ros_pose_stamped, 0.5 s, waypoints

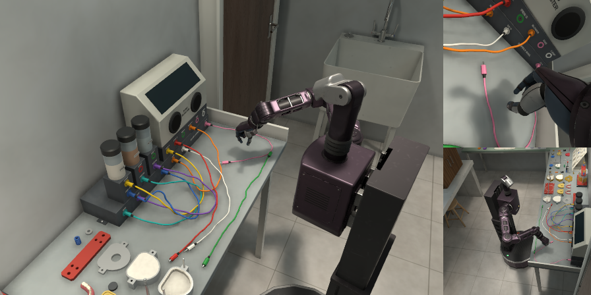R 487 -249 82, -6 -11 -99, 100 4 -7, 10, tips 13 23 104, 12 55 105, 5 37 62, -8 33 55, -18 33 49. Base. Camera -154 791 1012, 46 -63 -62, -81 -59 0
pose: {position: {x: 0.4873, y: -0.2487, z: 0.0823}, orientation: {x: 0.689, y: 0.722, z: -0.061, w: 0.016}}
gripper: {position: 0.0101}
thumb: {thumb_x: 0.0126, thumb_y: 0.0231, thumb_z: 0.1042}
index: {index_x: 0.0125, index_y: 0.0550, index_z: 0.1053}
middle: {middle_x: 0.0053, middle_y: 0.0366, middle_z: 0.0621}
ring: {ring_x: -0.0081, ring_y: 0.0334, ring_z: 0.0554}
little: {little_x: -0.0183, little_y: 0.0333, little_z: 0.0495}
base: {forward: 0.0000, left: 0.0000, turn_left: 0.000}

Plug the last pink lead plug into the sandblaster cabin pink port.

pose: {position: {x: 0.4919, y: -0.2134, z: 0.0765}, orientation: {x: 0.834, y: 0.538, z: 0.115, w: -0.039}}
gripper: {position: 0.0105}
thumb: {thumb_x: 0.0126, thumb_y: 0.0233, thumb_z: 0.1039}
index: {index_x: 0.0121, index_y: 0.0547, index_z: 0.1052}
middle: {middle_x: 0.0052, middle_y: 0.0366, middle_z: 0.0622}
ring: {ring_x: -0.0081, ring_y: 0.0334, ring_z: 0.0555}
little: {little_x: -0.0181, little_y: 0.0334, little_z: 0.0489}
base: {forward: 0.0000, left: -0.0001, turn_left: 0.000}
